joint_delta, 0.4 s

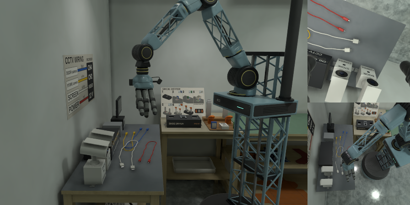R joints 9 28 16 107 -10 46 -75, 686 43 327, 1 0 -100, 4 100 0, 146, tips 0 -86 176, 30 124 158, 0 83 179, -30 124 158. Torso joints 607. Camera 1002 1164 611, -31 -93 -21, -95 32 1

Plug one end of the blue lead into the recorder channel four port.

R533484439588506379584472t500513499i500501499m500483499r500501499
